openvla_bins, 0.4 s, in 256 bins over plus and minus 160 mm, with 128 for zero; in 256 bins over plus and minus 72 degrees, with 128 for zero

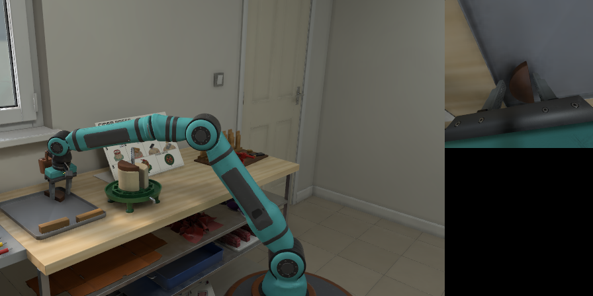R -655 184 1574, -19 90 39, -60 21 -77, 58. Base. Camera 671, 4 -96 -28

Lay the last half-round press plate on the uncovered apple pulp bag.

128 130 129 128 128 128 52 128 128 128
